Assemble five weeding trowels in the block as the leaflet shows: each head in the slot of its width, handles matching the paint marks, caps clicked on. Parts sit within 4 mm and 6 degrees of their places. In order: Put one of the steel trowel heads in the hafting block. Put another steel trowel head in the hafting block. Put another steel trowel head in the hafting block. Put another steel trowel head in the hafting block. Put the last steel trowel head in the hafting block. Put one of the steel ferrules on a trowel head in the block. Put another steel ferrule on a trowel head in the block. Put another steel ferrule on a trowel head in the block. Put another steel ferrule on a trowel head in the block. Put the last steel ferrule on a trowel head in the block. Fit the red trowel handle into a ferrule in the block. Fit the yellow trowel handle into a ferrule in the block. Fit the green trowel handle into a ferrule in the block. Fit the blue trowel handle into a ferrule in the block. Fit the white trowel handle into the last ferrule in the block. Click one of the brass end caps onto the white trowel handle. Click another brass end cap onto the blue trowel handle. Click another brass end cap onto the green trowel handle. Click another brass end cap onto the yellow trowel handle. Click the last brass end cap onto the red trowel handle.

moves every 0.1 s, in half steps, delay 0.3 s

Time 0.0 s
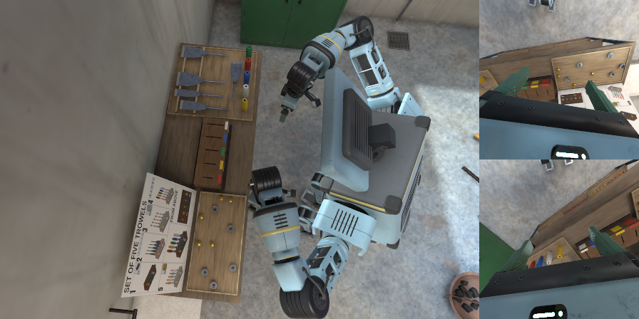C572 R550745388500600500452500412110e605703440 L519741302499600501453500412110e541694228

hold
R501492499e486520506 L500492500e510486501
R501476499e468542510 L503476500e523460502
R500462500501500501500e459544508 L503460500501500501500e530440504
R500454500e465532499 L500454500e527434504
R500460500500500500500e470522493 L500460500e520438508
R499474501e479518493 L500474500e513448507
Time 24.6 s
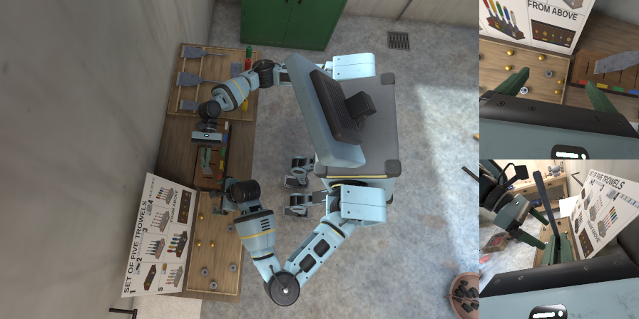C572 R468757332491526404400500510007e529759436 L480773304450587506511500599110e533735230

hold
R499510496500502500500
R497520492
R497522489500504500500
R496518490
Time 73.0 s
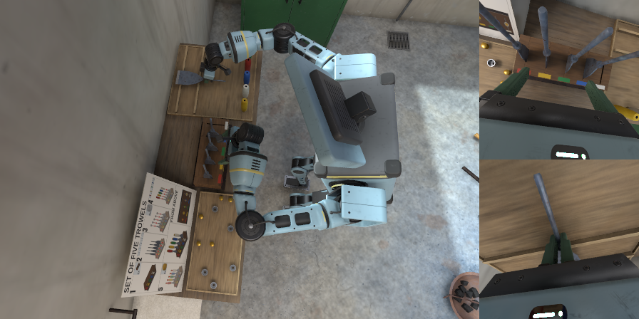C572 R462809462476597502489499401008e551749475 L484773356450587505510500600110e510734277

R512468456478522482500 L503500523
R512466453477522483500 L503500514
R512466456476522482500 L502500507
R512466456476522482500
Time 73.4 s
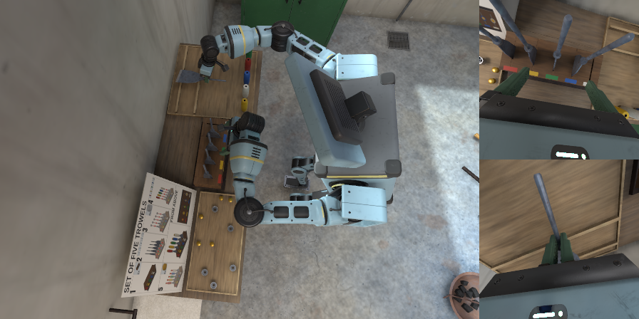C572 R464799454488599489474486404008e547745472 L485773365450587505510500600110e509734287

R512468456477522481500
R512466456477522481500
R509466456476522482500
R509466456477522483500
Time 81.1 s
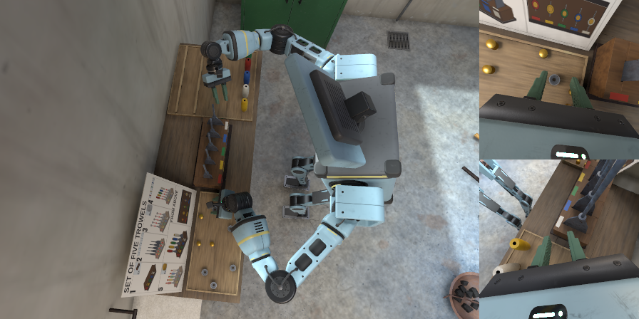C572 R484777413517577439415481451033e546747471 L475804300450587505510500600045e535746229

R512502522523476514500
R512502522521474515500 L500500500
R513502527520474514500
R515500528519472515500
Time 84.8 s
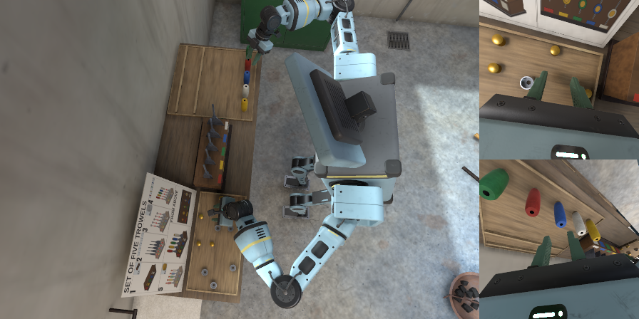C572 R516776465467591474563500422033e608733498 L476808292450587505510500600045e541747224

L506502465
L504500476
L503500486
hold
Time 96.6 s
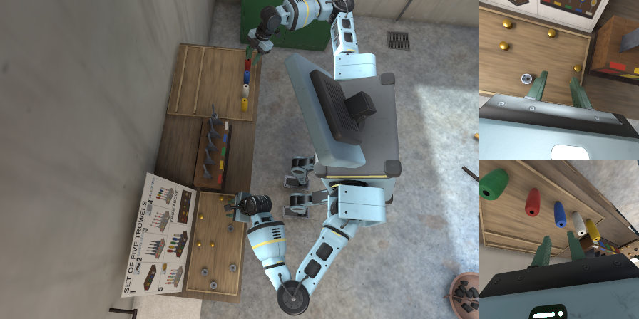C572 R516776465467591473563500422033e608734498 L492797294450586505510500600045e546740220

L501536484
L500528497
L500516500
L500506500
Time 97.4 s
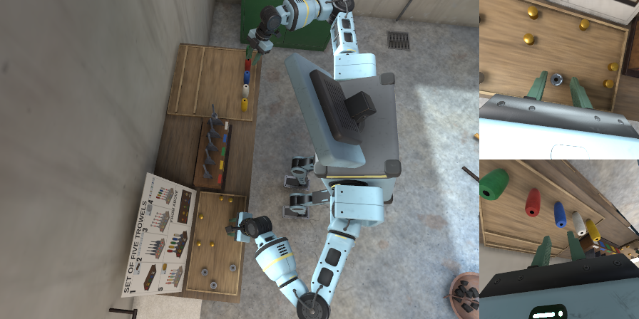C572 R516776465467591474563500422033e608734498 L493808279450587505510500600045e559741213

L500510497e497492500
L497518494e497496500
L497522494
L501524499
hold
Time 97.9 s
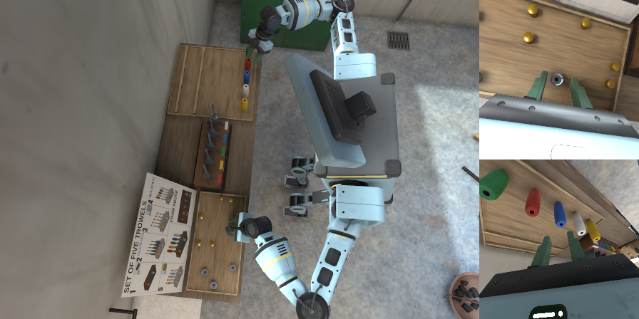C572 R516776465467591474563500422033e608734498 L492810278450586505510500600045e559741213

L500504500
hold
hold
hold
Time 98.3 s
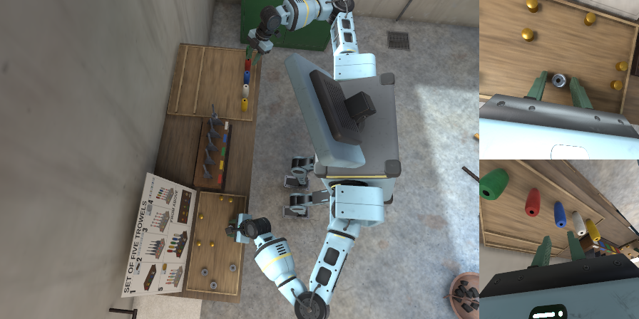C572 R516776465467591474563500422033e608734498 L492813278450586505510500600045e558742213

L500500500500500500460
L500500500500500500460
L500500500500500500460
L500500500500500500472
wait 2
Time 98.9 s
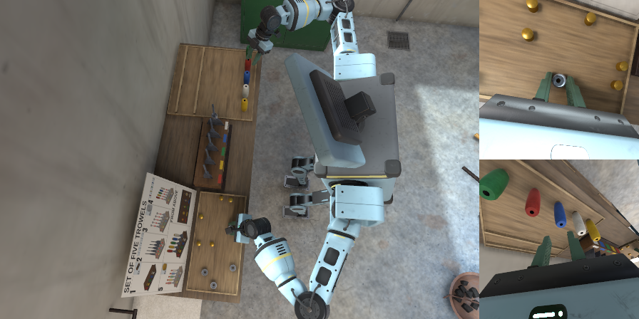C572 R516776465467591474563500422033e608734498 L492813278450586505510500600025e558742213

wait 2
L499472501
L499442507
L496432533
L494434561
L492438581
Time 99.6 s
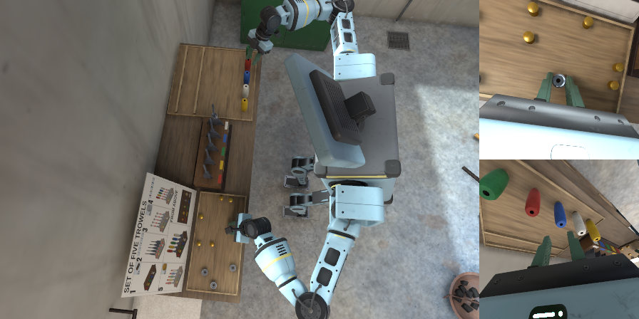C572 R516776465467591474563500422033e608734498 L492809278450586505510500600025e558741213

L490444588e417486551
L490446591e415480559
L490448588e421478565
L490448591e423478571
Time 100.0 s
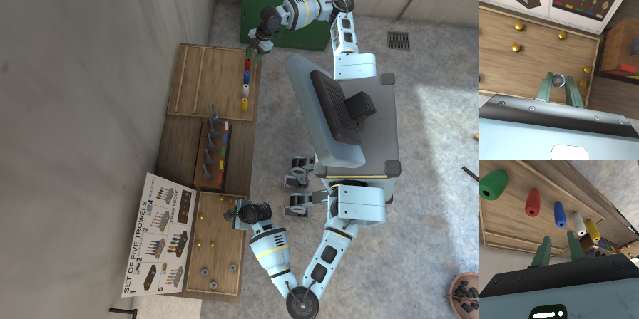C572 R516776465467591474563500422033e608734498 L491795292450586505510500600025e550739217

L489448589e429476576
L492448589e436474577
L492446589e443470582
L490448591e449472587
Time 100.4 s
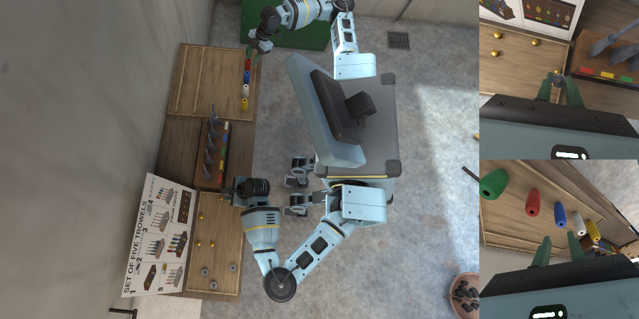C572 R516776465468591474563500422033e608733498 L489783312450587505510500600025e532734232

L490448591e458466587
L489446589e465468588
L490448588e472468590
L492448589
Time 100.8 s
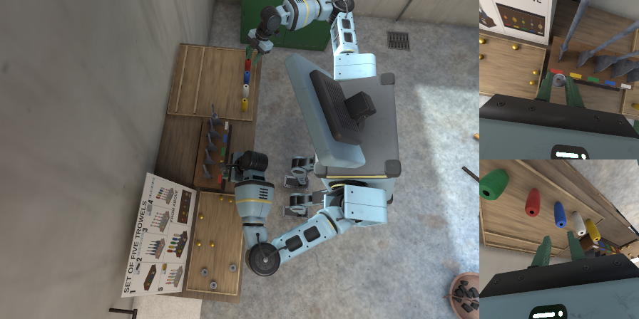C572 R516776465467591474563500422033e608734498 L487772332450587505510500600025e519728250

L490446591
L490448591
L490448588
L489456581
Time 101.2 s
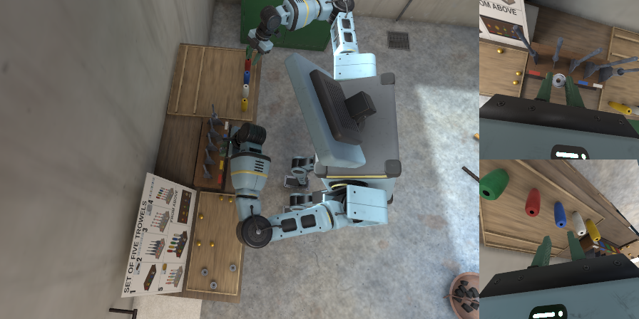C572 R516776465467591474563500422033e608733498 L484760351450587505510500600025e512721270

L486466572
L484482554
L481494537
L485500521
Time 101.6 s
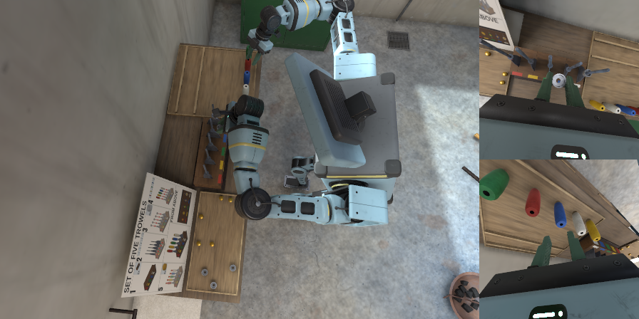C572 R516776465467591474563500422033e608733498 L482749370450587505510500600025e511715290

L492500511
L496500507
hold
hold
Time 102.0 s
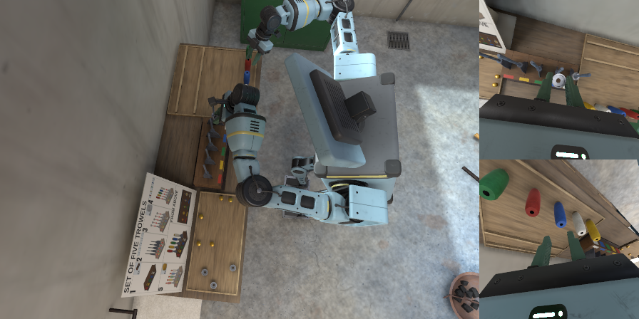C572 R516776465467591474563500422033e608733498 L478748378450587505510500600025e512714300

hold
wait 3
L484502502
L472502503
L472506503
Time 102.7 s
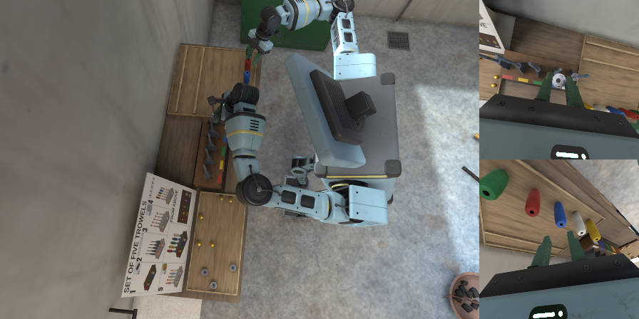C572 R516776465467591474563500422033e608733498 L478748378450586505510500600025e512714300

L479506502
L489504500
hold
L500500500
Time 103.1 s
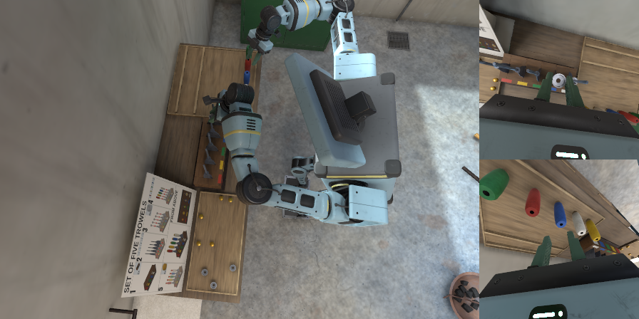C572 R516776465467591474563500422033e608733498 L473749379450587505510500600025e512715301

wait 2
L500504500
L501510501
L500514500
L500512500
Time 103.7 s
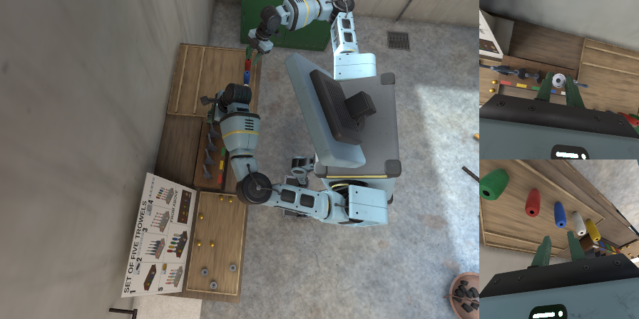C572 R516776465467591474563500422033e608733498 L472749379450586505510500600025e512715301

hold
L500502500
hold
hold
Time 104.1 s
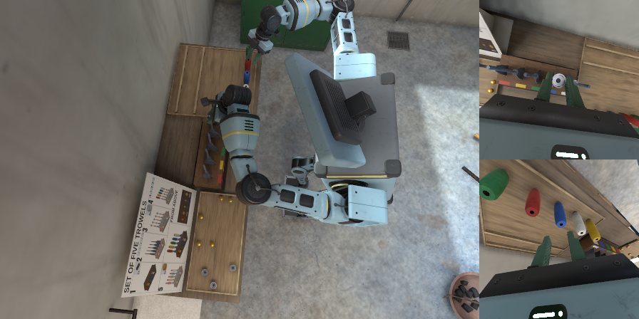C572 R516776465467591474563500422033e608733498 L472752379450586505510500599025e512716301

L500530500
L500560500
L500576500
L501578499
L503568500
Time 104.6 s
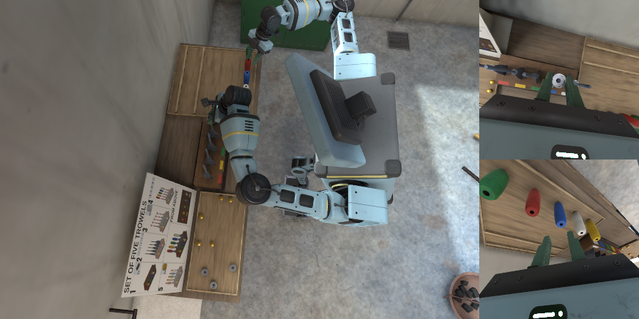C572 R516776465467591474563500422033e608733498 L472754379450586505510500600025e511718301

L501554501e497522500
L501540501e499514501
L503530500
L500516500
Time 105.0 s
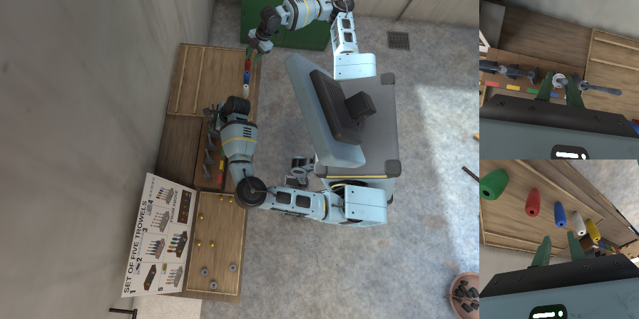C572 R516776465467591474563500422033e608734498 L472772379450586505510500600025e510727300

hold
hold
hold
L501500499500500500517
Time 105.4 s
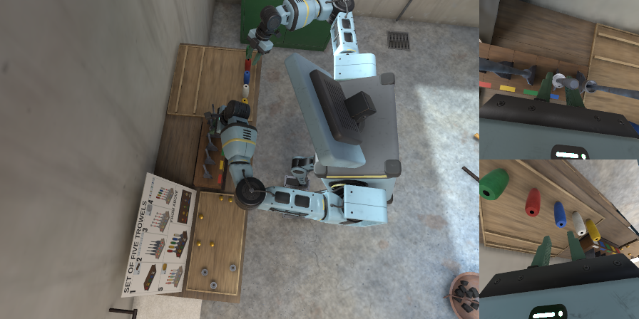C572 R516776465467591474563500422033e608734498 L472777379450586505510500600025e510729300

hold
L500500500
hold
hold
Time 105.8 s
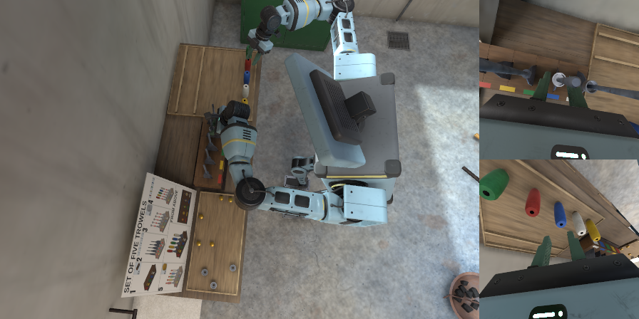C572 R516776465467591474563500422033e608734498 L472778379450586505510500600040e510729300

hold
L525488497500500500503
L551480488
L556484462
L545496433
L528508410
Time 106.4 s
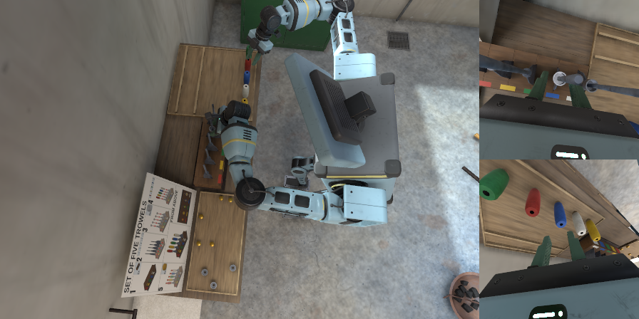C572 R516776465468591474563500422033e608734498 L474777379450586505510500600044e510728300

L514516402
L508520397e511506399
L508522397e518504398
L508522397
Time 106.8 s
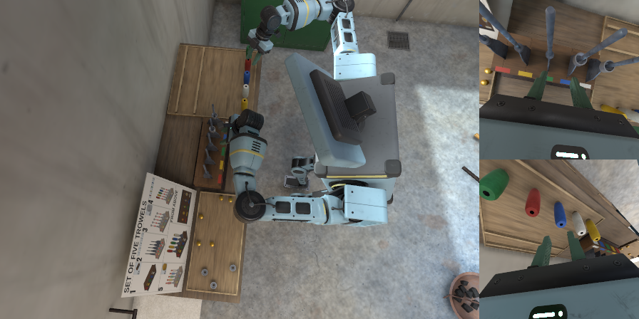C572 R516776465467591473563500422033e608734498 L485776363449586505510500599045e509728281

L507522398
L505520399
L508520399
L508520399e556506401
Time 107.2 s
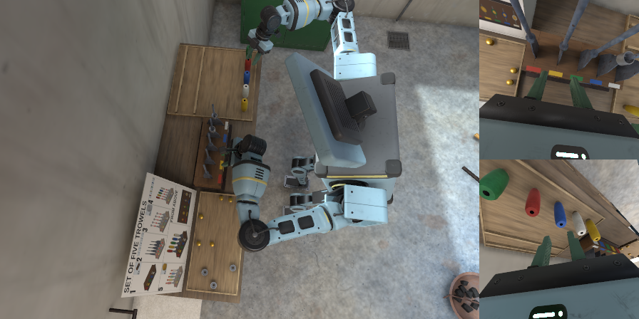C572 R516776465467591473563500422033e608733498 L486780343450586505510500600045e513729264

L508520399e563504408
L505518399e572508411
L507520398e582510412
L508520399
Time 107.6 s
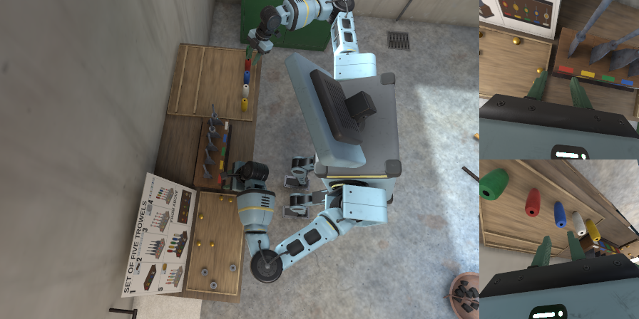C572 R516776465467591473563500422033e608733498 L488785321450586505510500599045e523732242

L508520399
L507520398
L508520399
L507520398
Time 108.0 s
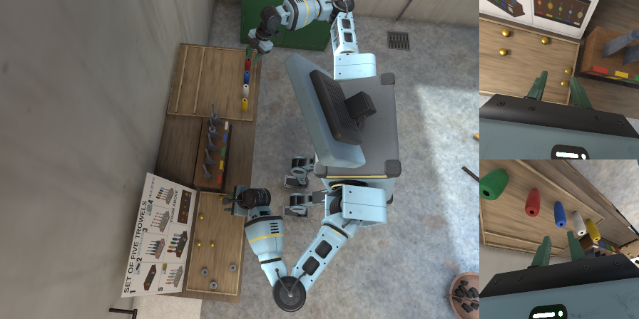C572 R516776465467591473563500422033e608734498 L490789299450586505510500599045e541734223

L507520398
L507520398
L507520398
L508520399
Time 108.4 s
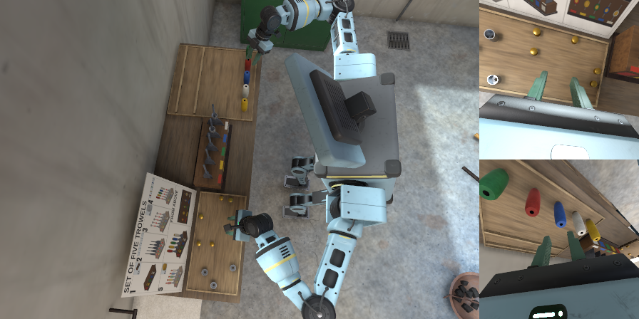C572 R516776465467591473563500422033e608734498 L492793276450587505510500599045e563736211

L508520402
L506524411e552502495
L506530428e537504497
L504534459
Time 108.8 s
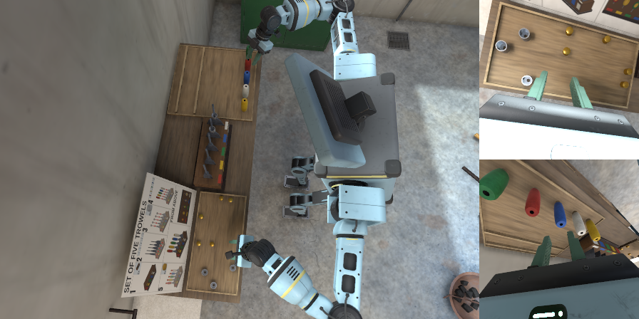C572 R516776465467591474563500422033e608734498 L494798251450587505510500599045e585735206

L501534484
L500528497
L500516500
hold
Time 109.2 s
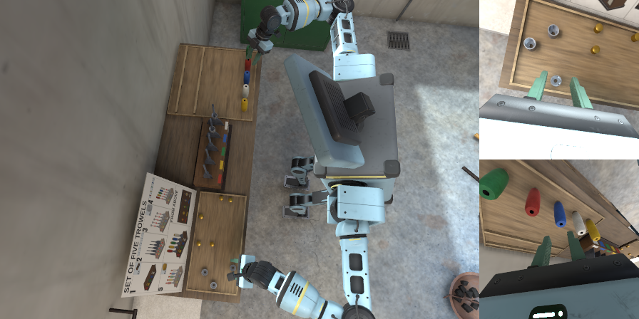C572 R516775465467591474563500422033e608734498 L495804239450586506510499599045e590736205

L500502500
hold
hold
hold
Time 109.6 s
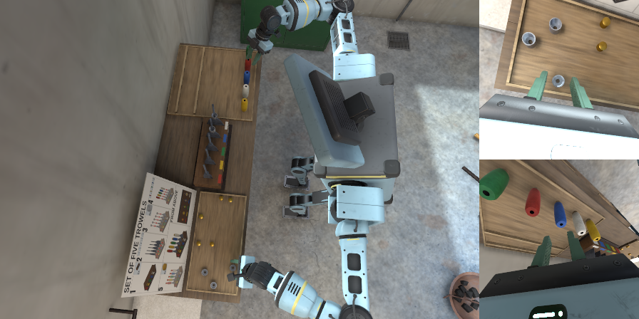C572 R516776465467591474563500422033e608734498 L495808238450587505510500600045e589736205

L501510501
L503520500
L503524500
L500520500
L500512500
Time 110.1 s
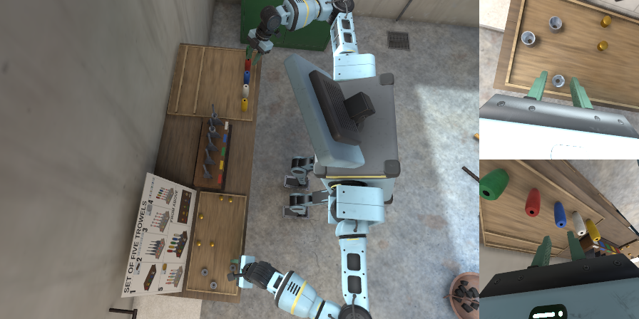C572 R516776465467591474563500422033e608734498 L495810238450587505510500599045e588736206

hold
hold
hold
hold
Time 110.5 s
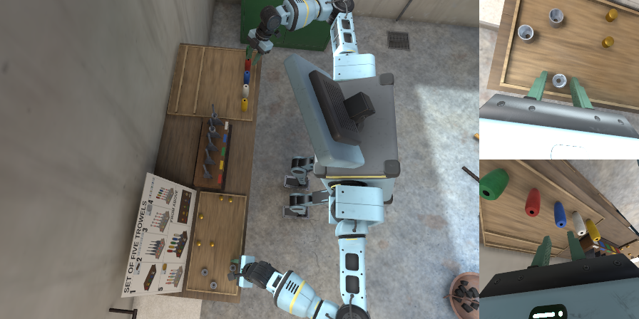C572 R516776465467591474563500422033e608734498 L495813238450587505510500600045e587736206

L500500500500500500460
L500500500500500500460
L500500500500500500461
hold
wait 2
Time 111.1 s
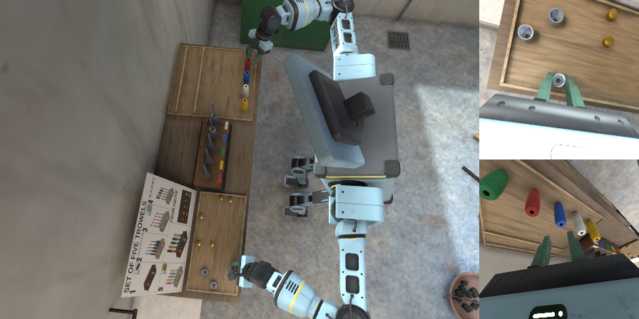C572 R516776465467591474563500422033e608734498 L495813238450587505510500600025e587736206

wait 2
L499472501
L499444507
L496434533
L493440562
L489448584
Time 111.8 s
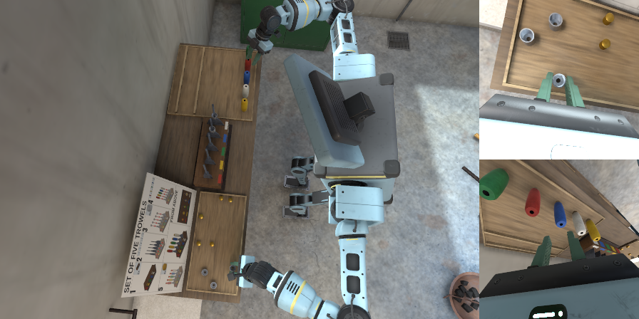C572 R516776465467591474563500422033e608734498 L495809238450586505510500600025e588736206

L487454591
L487454594
L489456595e421496516
L489456595e416490521
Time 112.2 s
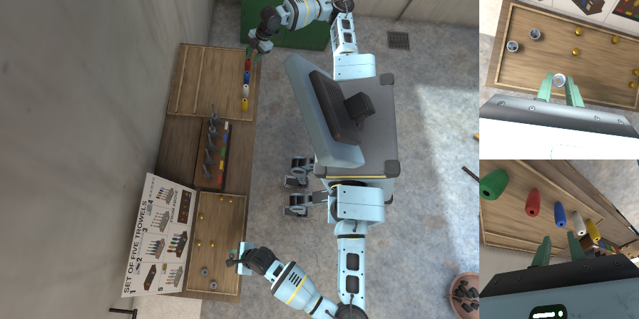C572 R516776465467591474563500422033e608734498 L493796253450587505510500600025e584736206

L489458592e413482527
L489460592e411482534
L489454592
L490456594
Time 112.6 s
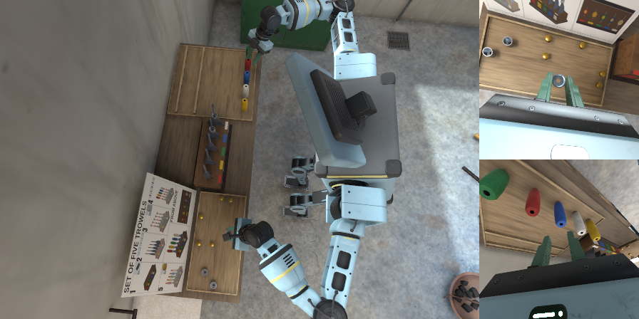C572 R516776465468591474563500422033e608733498 L491787274450586505510500600025e567735209

L487458594
L489456592
L489456592
L487456594e428466578
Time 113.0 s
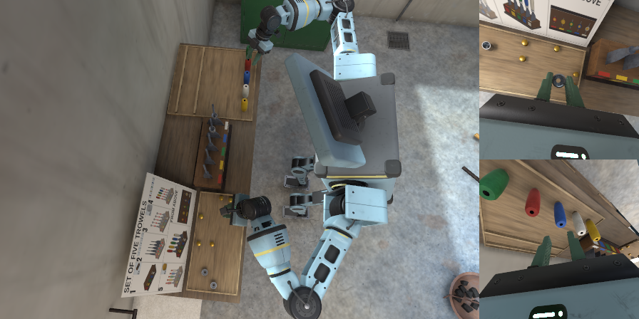C572 R516776465467591474563500422033e608734498 L488777294450587505510500600025e547731219

L489456592e436460583
L489456592
L489456595
L489456592
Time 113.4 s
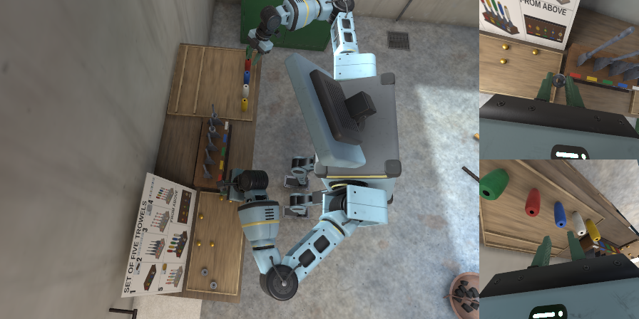C572 R516776465467591474563500422033e608733498 L485766317450587505510500600025e527722239

L489456592
L489458592e472468590
L489458592e482462594
L487464585e486474584
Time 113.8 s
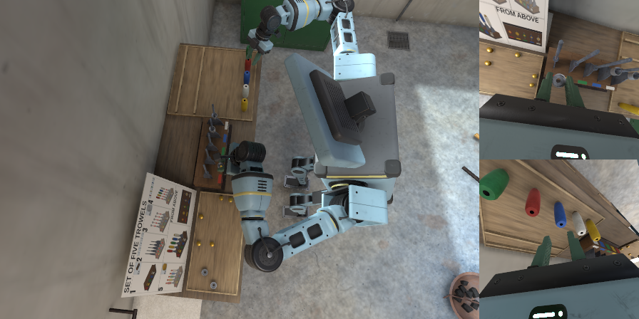C572 R516776465467591474563500422033e608734498 L483757335450587505510500600025e518718254

L486474572e490488571
L481482554e495488557
L481498537e496498538
R500498500 L486500523
